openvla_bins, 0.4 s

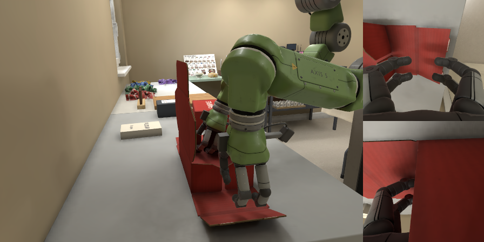R 67 103 849, -40 89 20, 13 27 -95, 0, tips 19 -9 129, 18 5 129, -18 6 130, -18 -8 130. L 117 143 494, 3 91 41, 14 40 -91, 41, tips 18 27 130, 18 -30 130, -18 -30 130, -18 26 130. Base. Camera 346, -4 -96 -28

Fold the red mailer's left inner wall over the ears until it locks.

128 128 128 128 128 128 1 128 128 128 128 128 128 128 128 128 128 128 128 133 174 120 128 128 128 88 128 128 128 128 128 128 128 128 128 128 131 129 128 128 128
